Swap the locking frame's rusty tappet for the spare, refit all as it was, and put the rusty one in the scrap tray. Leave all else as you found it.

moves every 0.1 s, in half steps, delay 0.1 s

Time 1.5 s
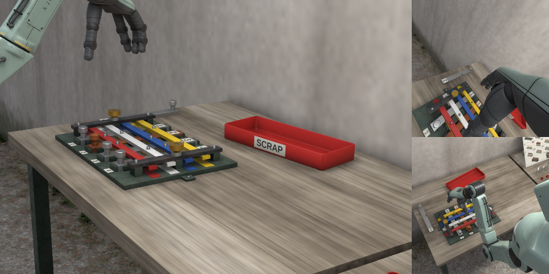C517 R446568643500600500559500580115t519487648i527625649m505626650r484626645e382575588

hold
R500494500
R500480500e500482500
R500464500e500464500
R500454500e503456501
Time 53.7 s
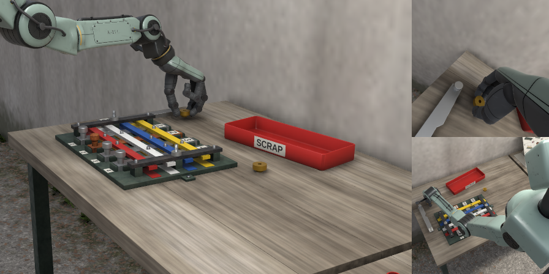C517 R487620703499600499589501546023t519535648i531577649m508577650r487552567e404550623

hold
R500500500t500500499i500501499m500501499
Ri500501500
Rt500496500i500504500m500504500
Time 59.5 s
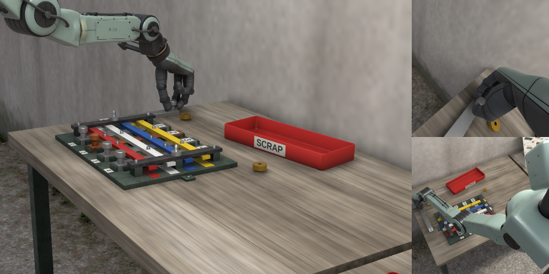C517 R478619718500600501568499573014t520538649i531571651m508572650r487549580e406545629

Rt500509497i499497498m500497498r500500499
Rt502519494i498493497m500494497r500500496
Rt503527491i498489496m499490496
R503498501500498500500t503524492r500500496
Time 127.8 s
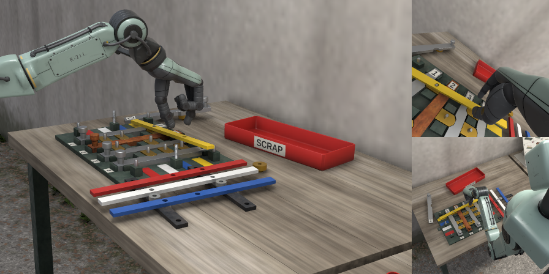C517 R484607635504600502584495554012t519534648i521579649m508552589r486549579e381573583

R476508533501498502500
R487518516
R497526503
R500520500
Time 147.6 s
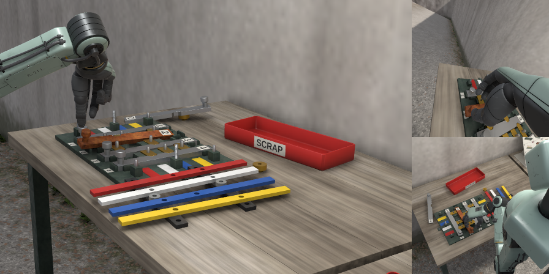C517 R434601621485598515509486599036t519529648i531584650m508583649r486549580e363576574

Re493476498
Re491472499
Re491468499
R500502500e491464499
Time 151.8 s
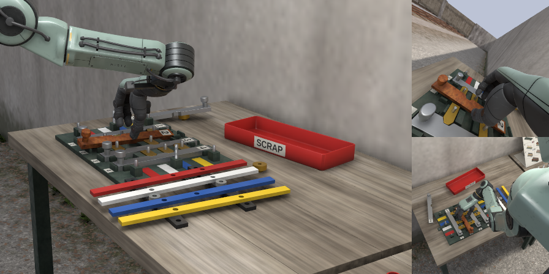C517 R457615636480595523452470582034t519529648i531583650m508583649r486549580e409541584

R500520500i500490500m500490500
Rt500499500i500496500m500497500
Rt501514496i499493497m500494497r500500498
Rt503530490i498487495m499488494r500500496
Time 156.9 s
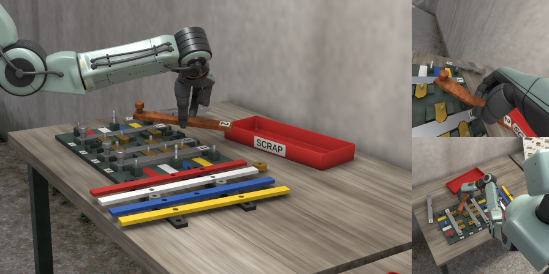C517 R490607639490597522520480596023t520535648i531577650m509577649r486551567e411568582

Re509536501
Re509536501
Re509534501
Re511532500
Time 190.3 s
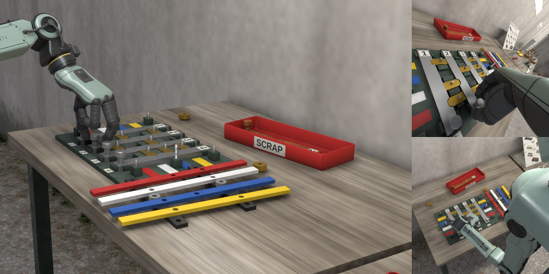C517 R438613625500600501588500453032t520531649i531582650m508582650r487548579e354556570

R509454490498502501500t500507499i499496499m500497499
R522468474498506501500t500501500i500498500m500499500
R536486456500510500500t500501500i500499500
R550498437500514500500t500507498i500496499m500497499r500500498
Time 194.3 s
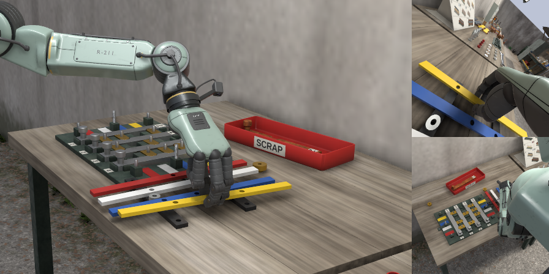C517 R504615546500600499548499412014t520540648i531573650m508573649r487548574e400547573

R489424537500482500500r500501497
R484444553500474500500r500501497
R483470565500468500500
R484488569500466500500r500501497
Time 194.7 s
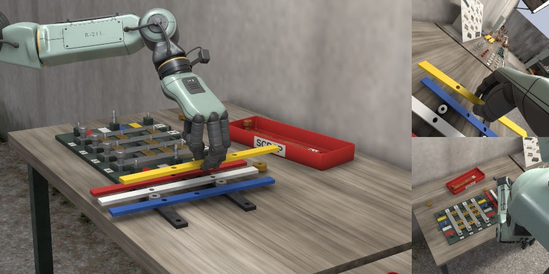C517 R501603557501600499563498423014t520540648i531573650m508573649r487549570e392550575

R483498571502466499500
R480498570501464497500
R478498571502464499500r500502499
R481498572502464499500
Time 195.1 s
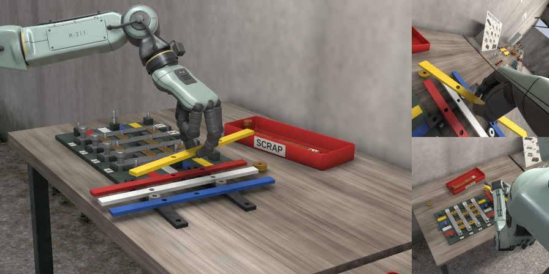C517 R497603573502600499582498443014t520539648i531573650m508573649r487551568e383553577

R483498571501466497500
R480498570502466499500
R480498570502464499500
R480498570502464499500
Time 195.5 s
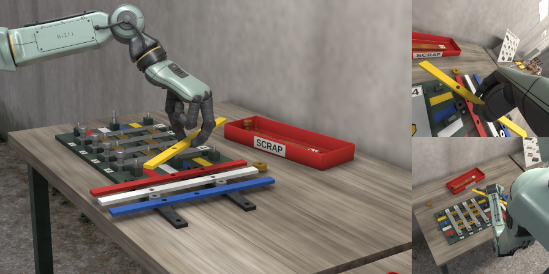C517 R493603589503600500594497467014t520539648i531573650m508573649r487552567e377554577

R481498572502464499500
R483496571501466497500
R482498569501466497500
R480498570500464500500
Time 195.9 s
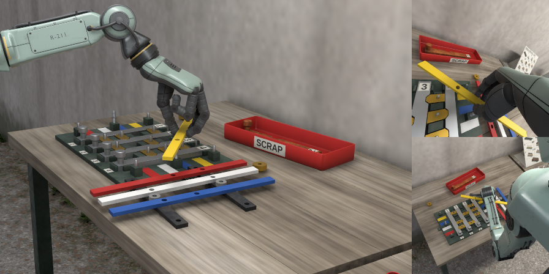C517 R489603603504600501599496490014t520539648i531573650m508573649r487552567e374555578

R480496570500464500500
R483496571502464499500
R483498571502466499500
R483498571501466497500
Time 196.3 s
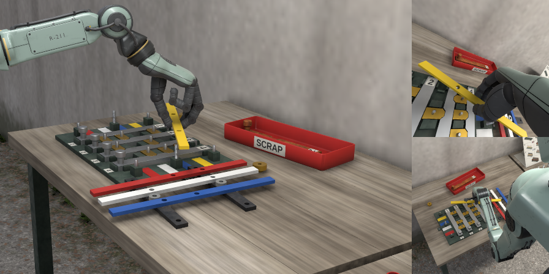C517 R484603621504600501598496521014t520539648i531573650m508573649r487552567e373555579

R480498570501464497500
R481502567502464499500
R485520560502470499500
R487538550500476500500
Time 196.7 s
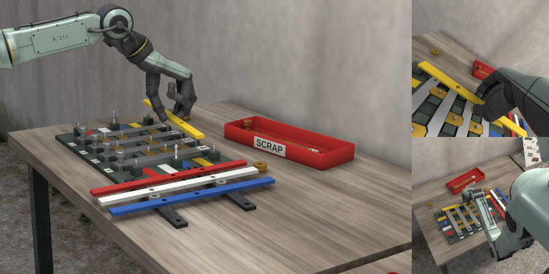C517 R481604634505600502590494544014t520539648i531573650m508573649r487552567e374554581

R491544532500484500500
R496536517502492499500
R498520505
hold
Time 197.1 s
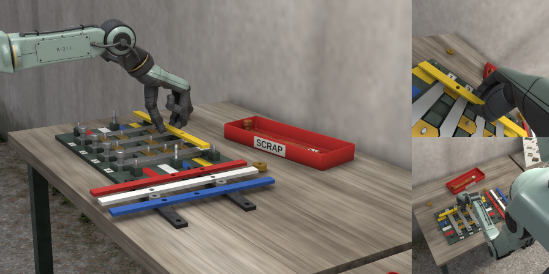C517 R479613641505600503585494553014t520539648i531573650m508573649r487552567e376554582

hold
hold
hold
R498500501499498503500
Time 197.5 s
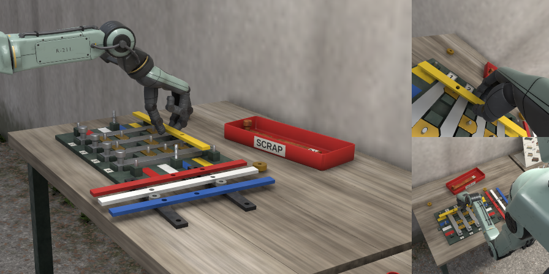C517 R479613641505600503585494553014t520539648i531573650m508573649r487552567e376554582

R498504501500498506500
R500506500500498504500
R499510498
R499512498501500502500
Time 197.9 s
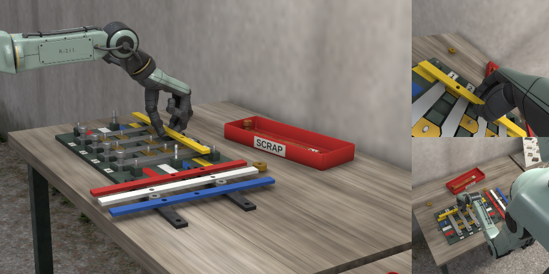C517 R479615641502600503584497554014t520539648i531573650m508573649r487552567e377554583

R497510499
R500502500
hold
hold
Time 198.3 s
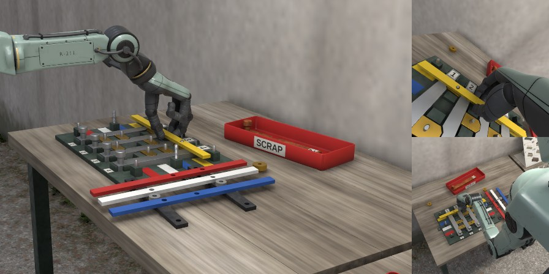C517 R479617641501600503584497554014t520539648i531573650m508573649r487552567e378554583

hold
hold
R500502500t501514496i499493498m500494498
Rt500499500i500499500m500499500
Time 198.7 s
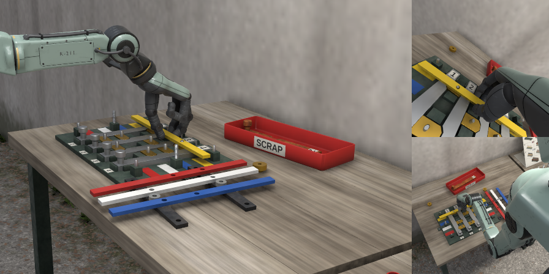C517 R479617641501600503584497554014t520539648i531573650m508573649r487552567e378554583

Ri500501500m500501500
Rt500499500
Rt500499500i500500499m500500499
R497502499i500501500m500501500
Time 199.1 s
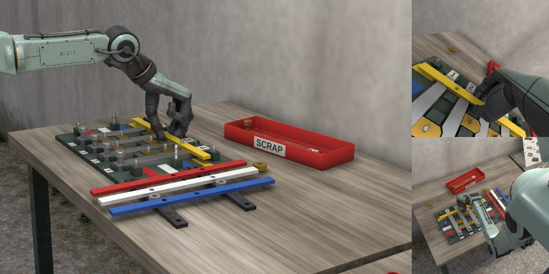C517 R479617641501600503584497554018t520538648i531575650m508575650r487552567e378553583

Rt500496500i500503500m500503500
Rt500495500i500504500m500503499
Rt500495500
Rt500495501i499500500
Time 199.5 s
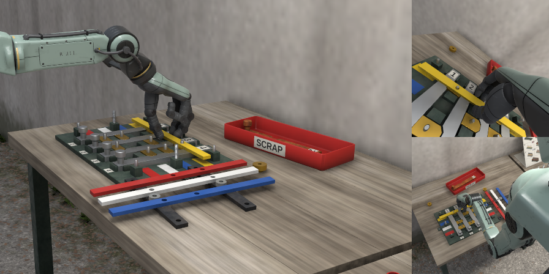C517 R479617641501600503584497554024t520535648i531579650m508578649r487552567e378554583

Ri500499500
Rm500499501
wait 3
R500484500t500498500
R500464496500502500500
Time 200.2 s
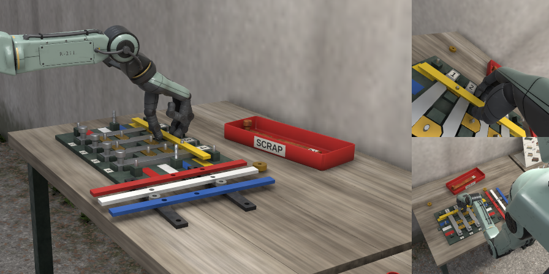C517 R479617641501600503584498554025t520533648i531578650m508577650r487552567e378554583

R503444486499508498500t500501500m500501500r500498504
R507436474500514500500r500497507
R511452457500522500500i500501500m500501500r500497508
R512476444500530500500r500499507
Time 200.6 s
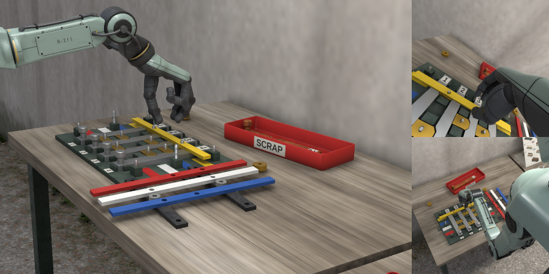C517 R480605636502600503588497547026t520533648i531578650m508578650r487549573e376554582

R514492438501534502500r500500505
R516498436498536501500r500500503
R515500434498536501500
R515500434498536501500
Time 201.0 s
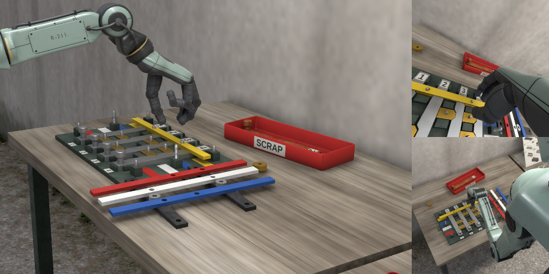C517 R483603620502600503598498519026t520533649i531579650m508578650r487549579e373555579

R515500434498536501500
R515500434498536501500
R516500436498536501500
R516500436498536501500
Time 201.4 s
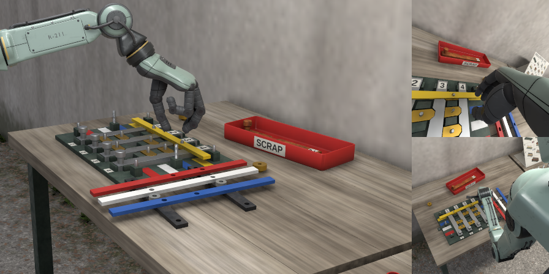C517 R487603605502600502600498491026t520533649i531579650m508578650r487549579e373555578

R515500434497536499500
R515500434497536499500
R516500436498534501500
R516500436498534501500
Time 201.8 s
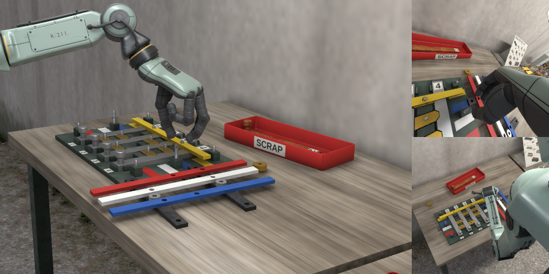C517 R490603591502600501593498464026t520533649i531579650m508578650r487549579e376554578

R515500434498536501500
R515498434498536501500
R516498436498536501500
R513502435498536501500
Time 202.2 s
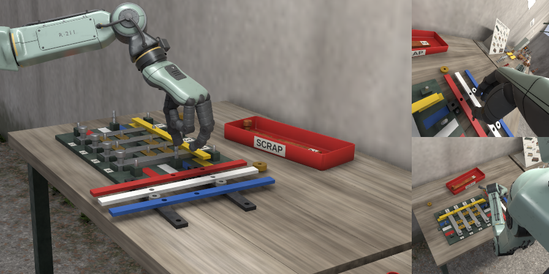C517 R493603578502600500582499443026t520533649i531579650m508578650r487549579e379554577

R516502436498536501500
R516506436498534501500
R514526438498532501500
R512548444498532501500
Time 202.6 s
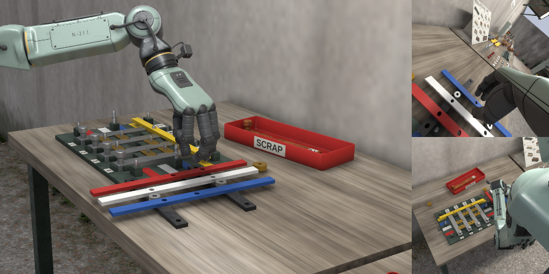C517 R497606562501600500561499421026t520533649i531579650m508578650r487549579e389551576

R508550456497524499500
R506540472497516499500
R503522486
R501506497
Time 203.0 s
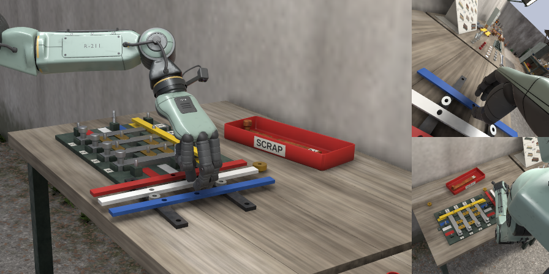C517 R498614554501600498550498413026t520533649i531579650m508578650r487549579e393549575

R498500501500500500500
hold
hold
hold
R501512502
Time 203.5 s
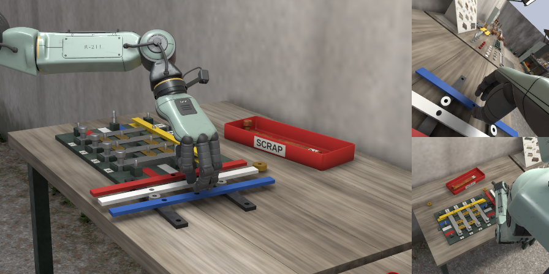C517 R498614554501600498550498413026t520533649i531579650m508578650r487549579e393549575

R499524503t500501500i500499500m500498500
R499530503t500505500i500496500m500495500
R499528503m500495500
R499516503502500499500t500504500i500496500m500495500
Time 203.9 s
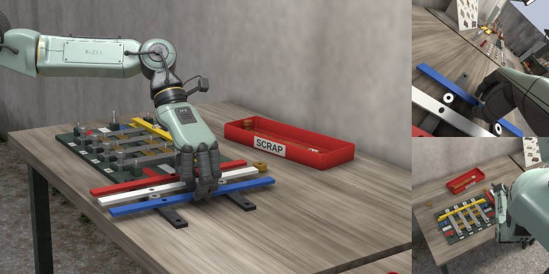C517 R498620555501600498550498413019t520537649i531576650m508574650r487549579e394549576

Rt500499500i500496500m500499500
R500500500i500495500
Rt500505499i499498500m500497499
Rt501517496i498495498m499492497r500500498
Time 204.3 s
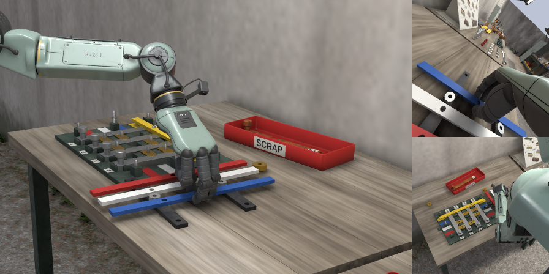C517 R498621555501600499550499413018t520536649i531573650m508574650r487549579e394549575

Rt502527491i498491496m499488495r500500496
Rt503528490i498488495m499487494
Ri498487496m499486494r500500497
Rr500500497
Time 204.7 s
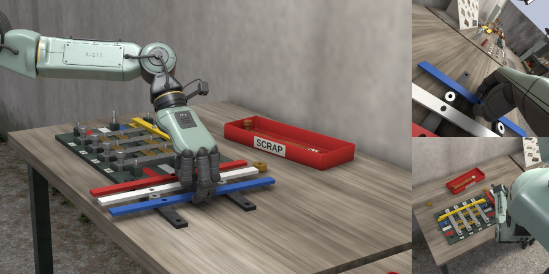C517 R498621555501600499550499413014t519539648i530573650m508573650r487549575e394549575

R500500500r500500497
Rm500486494r500501497
R500498500r500501497
R500484500
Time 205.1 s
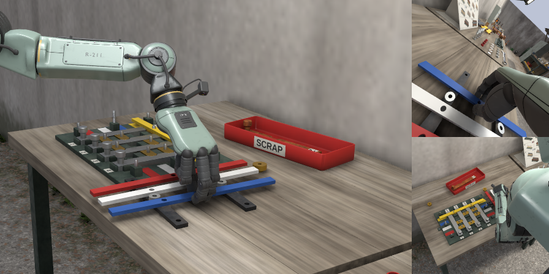C517 R498621555501600499550499413014t520539648i530573650m508572650r487550571e394549575

R499464503r500501497
R497436510500494500500
R492418523500486500500t502526491r500501498
R485430538499478498500
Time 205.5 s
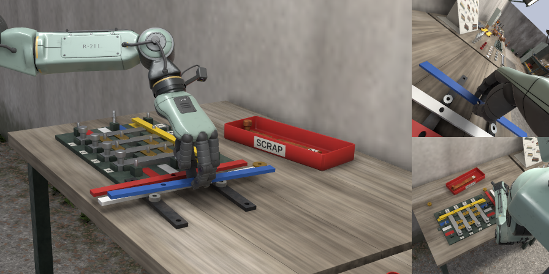C517 R497609558501600499554499416014t520539648i530573650m509572650r487551568e391550576

R479456551499470498500t502525491i499488495m499487494r500501499
R480480559502466499500i499489496m499488495
R479492562502464499500t502524492
R478498565500462500500
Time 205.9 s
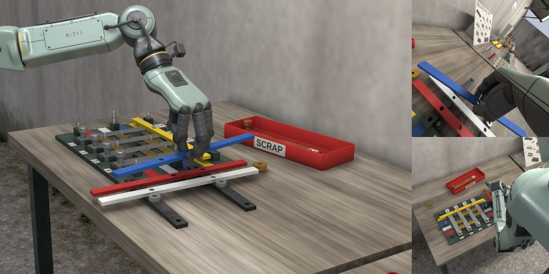C517 R493603570502600500573498432014t520539649i531572650m509572650r487552567e381553577

R477498563502462499500
R477496563501464497500
R476496563501464497500
R476496563502464499500t501523492
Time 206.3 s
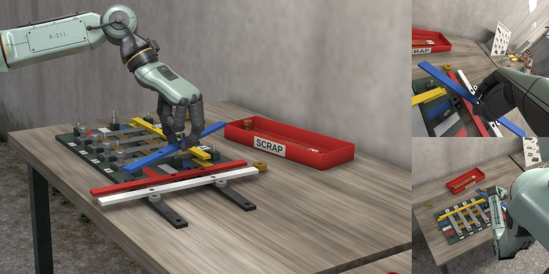C517 R488603584503600500590497456014t520539649i531572650m509572650r487552567e373555577

R477496563502462499500
R479498562501462497500
R477498563501464497500
R476496563502464499500
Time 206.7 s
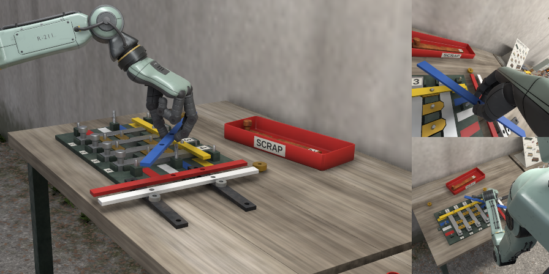C517 R483603598504600501598496483014t519539649i531572650m509572650r487552567e367556576

R477496563502462499500
R477498563501462497500
R477496563501464497500t502522492i498491496
R477496563499464498500
